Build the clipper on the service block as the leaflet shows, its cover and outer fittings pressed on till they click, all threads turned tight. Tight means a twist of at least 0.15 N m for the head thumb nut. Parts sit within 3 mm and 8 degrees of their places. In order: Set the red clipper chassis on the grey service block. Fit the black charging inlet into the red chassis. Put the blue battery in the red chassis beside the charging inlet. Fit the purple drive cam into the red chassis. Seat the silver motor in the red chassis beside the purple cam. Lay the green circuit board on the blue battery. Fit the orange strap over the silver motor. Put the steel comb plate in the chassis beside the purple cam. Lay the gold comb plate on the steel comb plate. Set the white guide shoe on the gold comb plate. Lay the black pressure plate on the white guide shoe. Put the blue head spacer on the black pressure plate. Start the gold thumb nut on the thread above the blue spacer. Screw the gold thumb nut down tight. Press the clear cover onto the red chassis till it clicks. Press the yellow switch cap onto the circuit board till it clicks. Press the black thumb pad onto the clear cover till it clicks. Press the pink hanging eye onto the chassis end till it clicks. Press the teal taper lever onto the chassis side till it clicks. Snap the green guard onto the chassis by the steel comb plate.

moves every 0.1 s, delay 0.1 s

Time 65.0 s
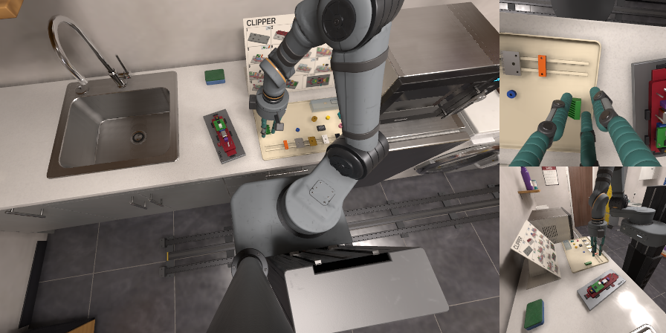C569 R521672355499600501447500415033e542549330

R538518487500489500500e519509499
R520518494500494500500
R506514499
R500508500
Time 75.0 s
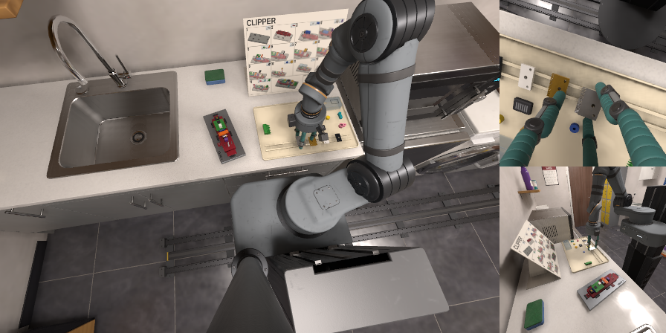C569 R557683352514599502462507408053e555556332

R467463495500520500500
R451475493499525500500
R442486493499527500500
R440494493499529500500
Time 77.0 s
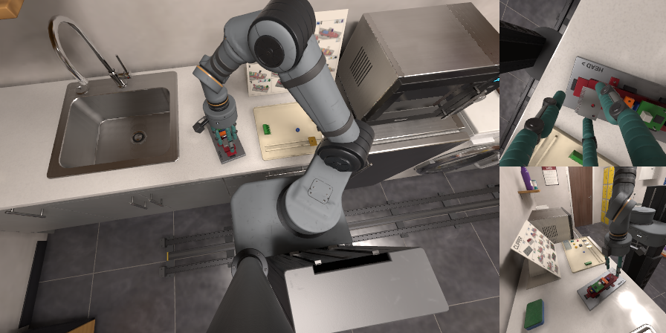C569 R481673343506599487401508513053e514560332

R500507500500500501500
R500504500
R500502500
R500502500
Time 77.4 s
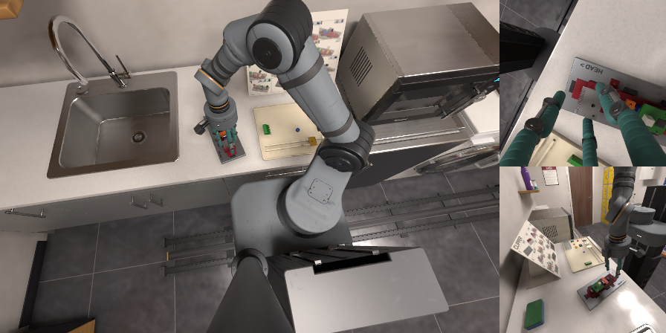C569 R480676343505599487401507513053e513561333

R500502500
hold
hold
hold
R500505500
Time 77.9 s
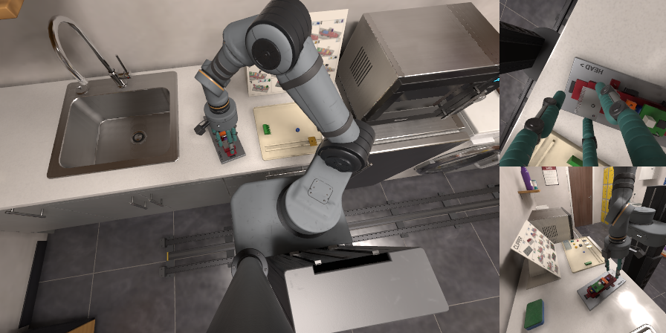C569 R480677343505599487401507513053e513562333

R500511500
R500513500
R500512500
R500510500
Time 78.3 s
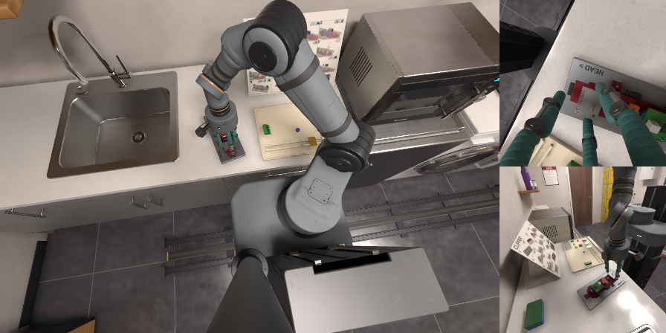C569 R481680343505599487401507513053e511564334

R500507500
R500505500
R500503500500500500514
R500502500
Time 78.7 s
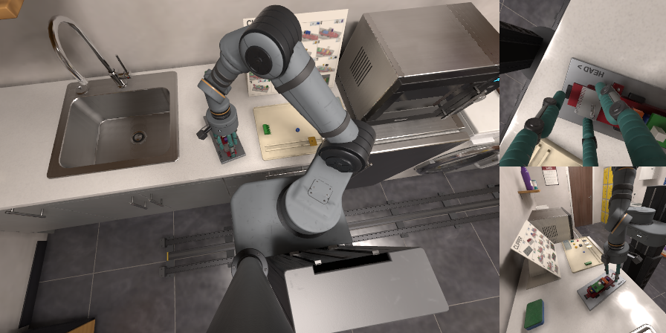C569 R481684343505599487401507513053e510566334

hold
hold
hold
hold
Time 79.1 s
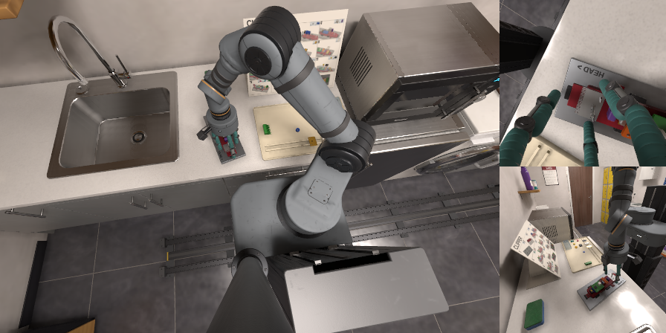C569 R481684343505599487401507512068e510566334

R500498500
R500492500
R501483500500499500497
R508471501500496500500
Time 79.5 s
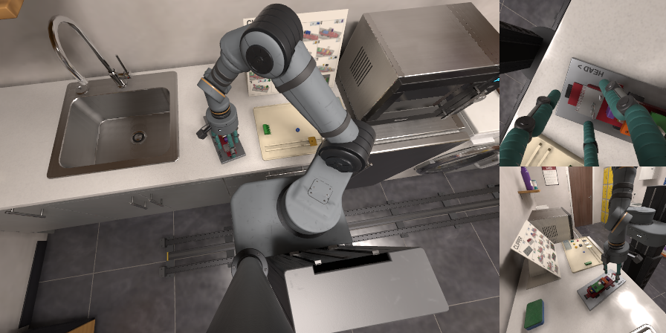C569 R481682343505599487401507512068e511565334

R519463502500492500500
R537473504500486499500
R553488507499480499500
R560498508499476499500e536491495
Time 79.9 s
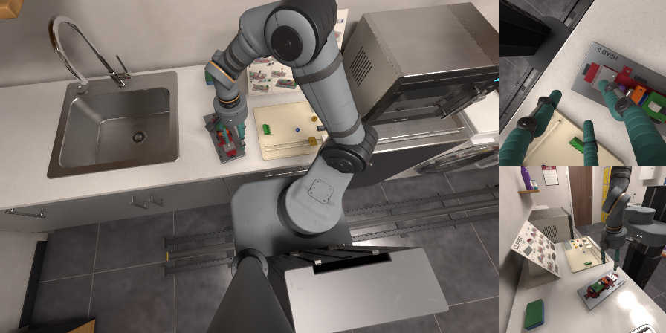C569 R492670345507599489400507496065e521556331

R561501508500475499500
R560502507500474499500
R560503508500473499500
R560504508500473499500
